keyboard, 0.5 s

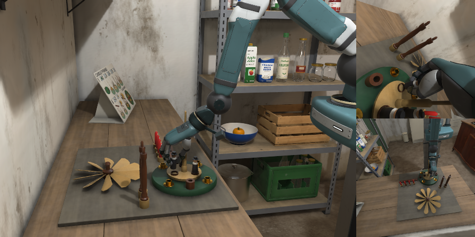R -4 422 935, -11 96 25, -98 -6 -21, 13, tips 15 33 124, 24 61 126, 6 61 125. Camera 521, 1 29 96, 100 -2 0

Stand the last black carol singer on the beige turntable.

> d2 f6 k1 e1 l3 x4
